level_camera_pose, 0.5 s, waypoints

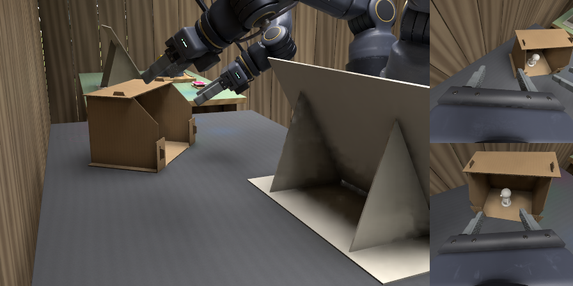R -34 195 1074, -83 56 3, 3 0 100, 80. L -99 107 830, -72 57 39, 47 -1 88, 70. Base. Camera 351, 0 28 96, 100 0 0
R491549518417556503503500600080 L475527458428557539547499588070 B500500500

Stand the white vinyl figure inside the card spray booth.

R496546518417556503504500600080
